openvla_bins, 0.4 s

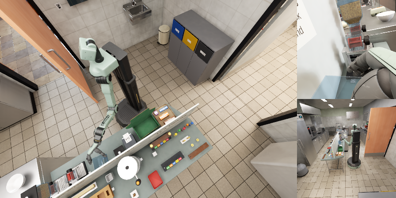R -458 543 1078, 34 90 28, -92 38 -13, 115, tips 20 -13 147, 27 125 149, 5 125 150, -16 126 145. Base. Camera 1353, -4 -42 -91

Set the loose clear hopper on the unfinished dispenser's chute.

134 145 133 128 128 128 255 128 128 128 128 128 128 128 128 128 128 128 128 128 128 128
